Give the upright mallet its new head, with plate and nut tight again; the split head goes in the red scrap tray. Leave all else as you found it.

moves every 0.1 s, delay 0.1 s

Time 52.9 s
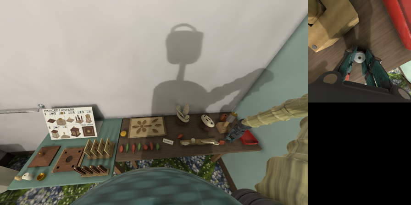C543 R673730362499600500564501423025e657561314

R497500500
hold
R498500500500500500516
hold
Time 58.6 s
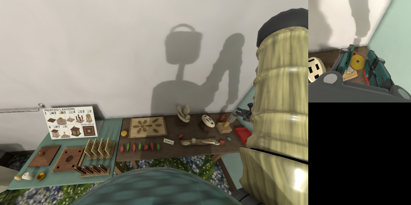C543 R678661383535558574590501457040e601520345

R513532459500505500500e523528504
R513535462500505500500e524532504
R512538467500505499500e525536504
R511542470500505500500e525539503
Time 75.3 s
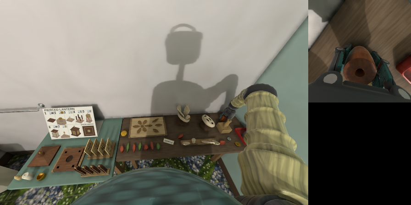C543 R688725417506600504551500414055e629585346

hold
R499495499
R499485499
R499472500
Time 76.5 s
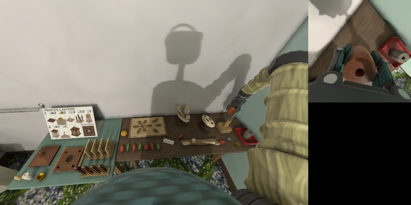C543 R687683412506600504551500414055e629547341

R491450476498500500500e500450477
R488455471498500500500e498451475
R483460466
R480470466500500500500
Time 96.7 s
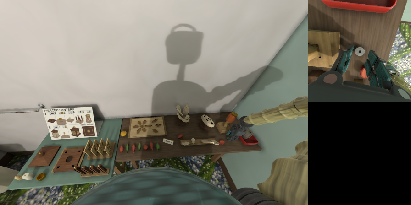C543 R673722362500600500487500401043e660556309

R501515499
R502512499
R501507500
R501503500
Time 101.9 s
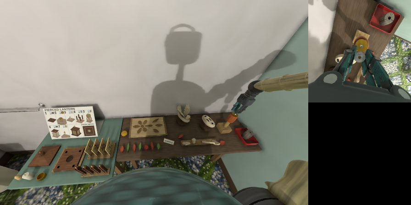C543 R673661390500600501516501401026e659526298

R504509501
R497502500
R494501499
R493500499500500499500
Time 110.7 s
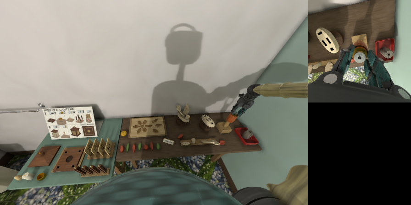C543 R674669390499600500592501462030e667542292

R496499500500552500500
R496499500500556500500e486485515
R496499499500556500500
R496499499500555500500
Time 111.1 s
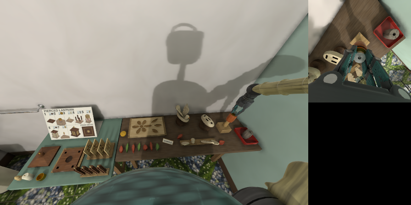C543 R672669390500600500541500409026e659534296

R497500500500555500500
R497500500500555501500
R498500499500555501500
R499500499499555500500
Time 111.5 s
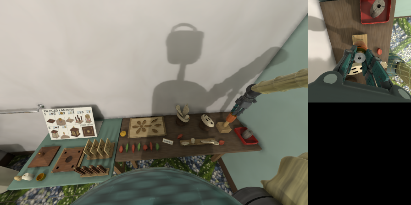C543 R672669390500600501460501408026e649525305

R499500500499555501500
R499500500499555501500e482499521
R500501499499554501500
R501501499499555501500
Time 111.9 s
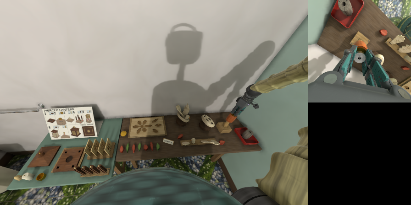C543 R673669390501600500405501468026e640521316

R501501499500555501500
R501501499500555501500
R501501499500554501500
R500501499499554501500
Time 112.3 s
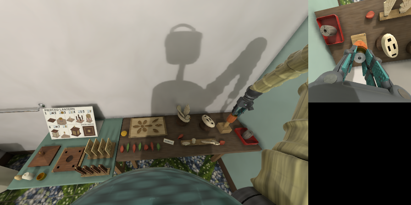C543 R675669390501600500413501549026e630519326

R499501499499554501500
R499501499499555500500
R499502499499555500500
R499502499499555501500
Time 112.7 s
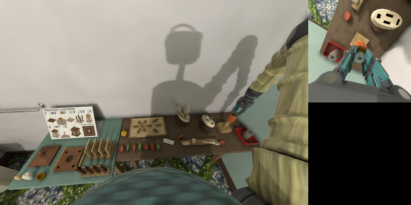C543 R675669391500600500477500597026e619520335

R499502498499554501500
R499502498499554501500
R499502499499555500500
R499502499499555500500
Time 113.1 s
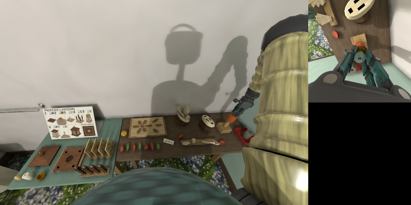C543 R675669391500600501557500582026e607523344

R499502498499555501500
R499502498499551501500
R499502498499531501500
hold
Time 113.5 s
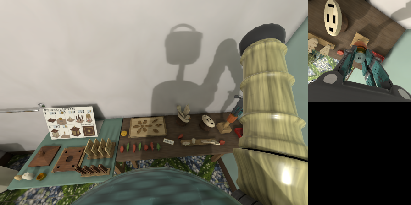C543 R675668391500600501598500520026e595529351

R499502498499501501500
hold
hold
R499500500500500500500
hold
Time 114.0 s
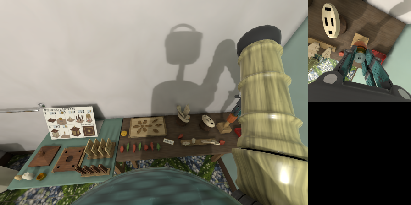C543 R675669391500600501599500516026e594531352

hold
hold
R499499500500500500500
hold
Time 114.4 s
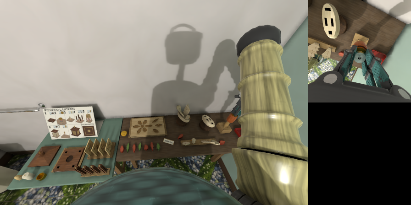C543 R675668391500600501599500516026e594531352

hold
hold
R499499499500496500514
R499501498500476500500
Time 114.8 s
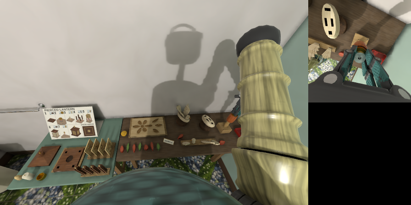C543 R675668391500600500599500516026e593531353

R499502498500455500500
R500500498500446500500
R500499499500445500500
R499499500500445500500
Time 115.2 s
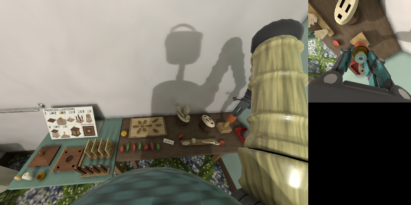C543 R675669390500600500568500573040e601526348

R498499501500446500500
R499498500500445500500
R499499500500445500500
R500499500501445500500
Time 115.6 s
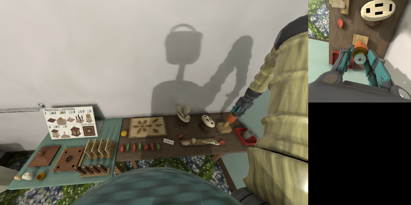C543 R675669390500600499492501600040e613522339

R499499500501445500500
R499498500500445499500
R499498500500445499500
R499499499500446500500
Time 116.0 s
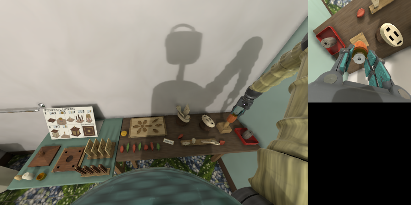C543 R675669391501600499420501560040e625520330

R499499499500446500500
R500499500501445500500
R499499500501446500500
R499499499500446500500
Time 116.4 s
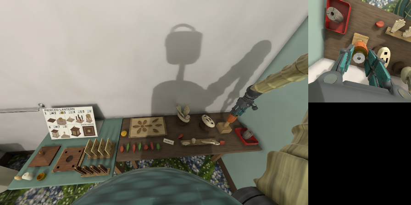C543 R675669390500600500402500482040e638521320

R499499500500446499500
R499499500501445499500
R499499499500445500500
R499499499500446500500
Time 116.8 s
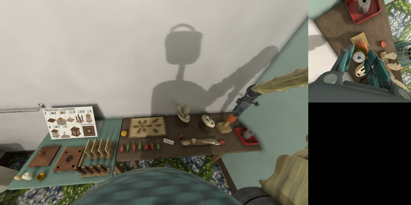C543 R675669390501600500447500415040e649525310

R499499500501446500500
R499499500501445500500
R499499500500445499500
R499499500500445499500
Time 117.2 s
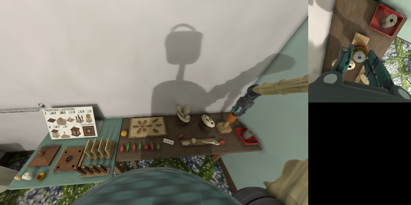C543 R675669390500600501527501404040e659532300

R499499500501445499500
R499499499501445500500e518522481
R498499499500453500477
R498499499500492500500
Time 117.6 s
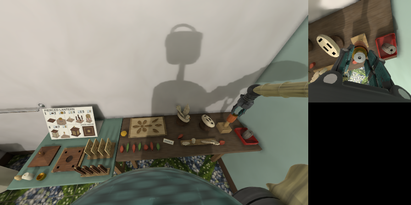C543 R675669390499600500589501454039e666540293

R498499500500533500500e494491506
R497499500500551500500
R496499500500555500500
R496499499499555500500
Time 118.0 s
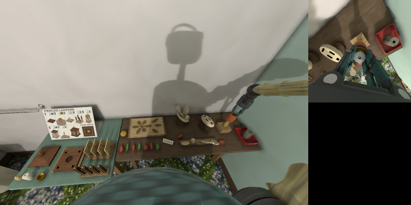C543 R672670390499600501559501419027e662537294

R497499499499555500500e484489519
R497500500500555500500
R497500500500555501500
R498500499500555501500
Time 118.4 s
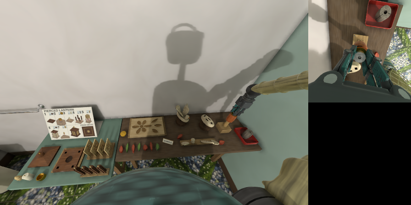C543 R672669390501600501480501402027e652528303

R499500499499555501500
R499500500499555501500
R500500499499555501500
R500501499499555501500
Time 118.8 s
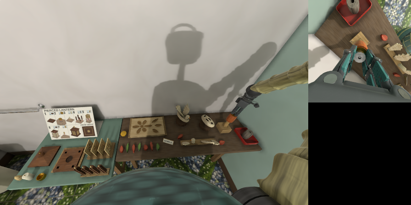C543 R673669390501600501414501449027e643522313

R500501499499554501500
R500501499499555501500
R501501499499555502500
R501501499500555502500
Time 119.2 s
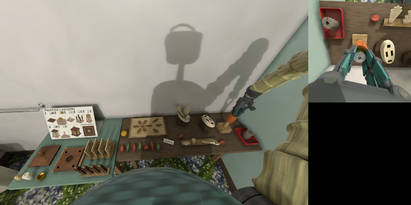C543 R675669390501600500405501530027e633520324

R500501499500554501500
R498501499499554501500
R498502499499555500500
R499502499499555500500e474506521
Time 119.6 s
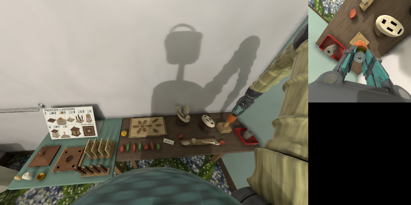C543 R675669390500600500457500590027e622520333

R499502499499554501500
R500502499499555501500
R499502499499555500500
R498502499498555500500
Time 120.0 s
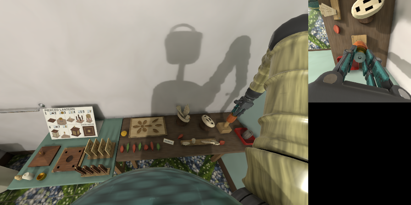C543 R675669391499600501539500592027e611522341

R498502498498554500500
R499502498499554501500
R499503498499551501500
R499502499499532501500
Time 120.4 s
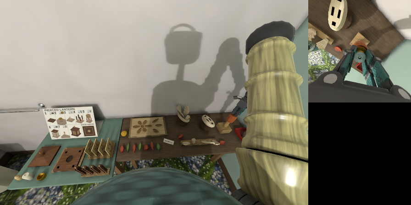C543 R675669391500600501594500535027e599528349

R499502499499511500500
hold
hold
R500500500500500500500
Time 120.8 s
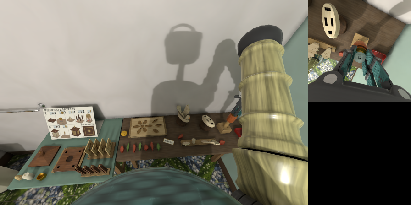C543 R675669391500600501599500516027e594530352

hold
hold
hold
R499499500500500500500
hold
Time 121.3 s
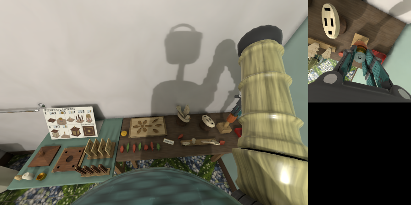C543 R675669391500600501599500516027e594530352

hold
hold
R499499499500496500512
R499501498500476500500
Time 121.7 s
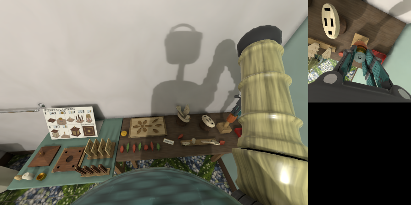C543 R675669391500600500599500515027e594531352

R499502498500455500500
R499501499500446500500
R499500499500445500500
R499500500500445500500
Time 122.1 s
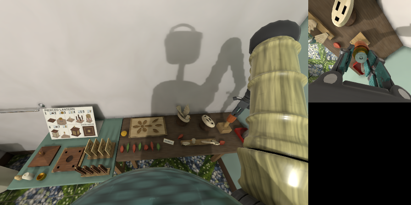C543 R675670390500600500576500565039e602526347

R499500500500445500500
R499500500500445500500
R499499500500446500500
R499499500500446500500
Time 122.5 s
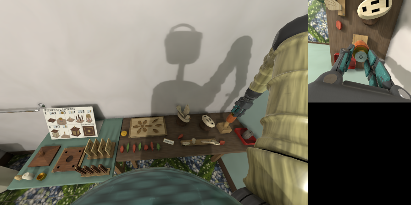C543 R675670390500600500502500600039e614522339

R499499500500445500500
R499499500500445500500
R500498500501446500500
R500499499501445499500
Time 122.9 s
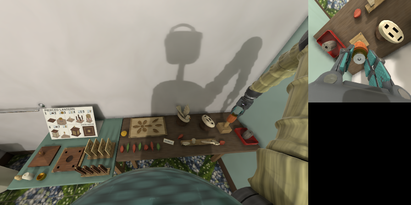C543 R675670390500600499428501569039e626520330

R499499499501445499500
R498499500500446500500
R499499500500446500500
R500499500500445499500
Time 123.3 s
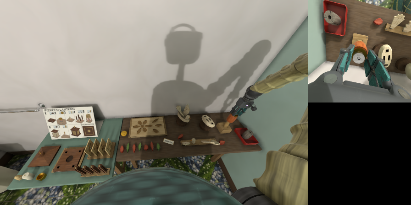C543 R675670390500600500400500493039e638521320

R499499500500445499500
R498499500500446500500
R499499499500446500500
R500499499501446500500
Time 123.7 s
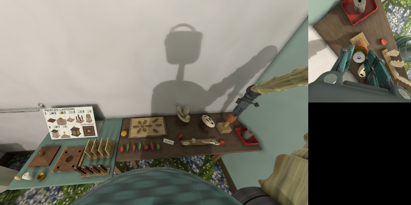C543 R675670390501600500438500421039e649526310

R499499500501445500500
R499499499500445499500
R499499500500446499500
R499498500501445500500e521521479
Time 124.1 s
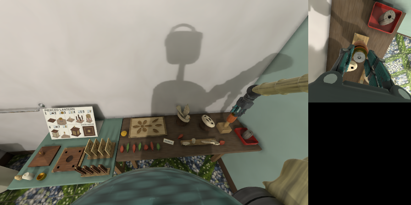C543 R675670390500600500517500401039e659533301

R498499500501445500500
R498499499500445499500
R498499499500453499478e513518487
R498499500500492500500
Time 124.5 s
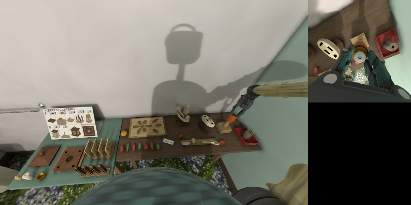C543 R674670390500600500584500446039e666541293

R498499500500533501500
R496498500500552500500
R496498499500555500500e486485515
R496498499500556500500e486489517
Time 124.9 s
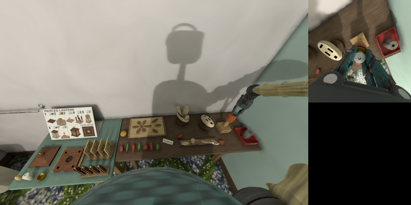C543 R672671390499600501568501426026e661538295

R496498499499556500500e485490518
R496498500499555500500
R496499500499555500500
R497499499499555500500
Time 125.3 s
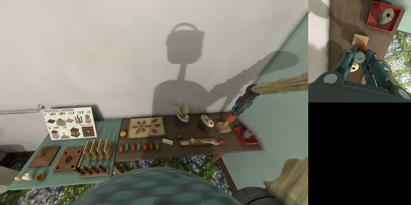C543 R671670390500600501490501400025e651529302

R498499499500555500500
R498499499500555500500
R499499499499555501500
R499499500499555501500
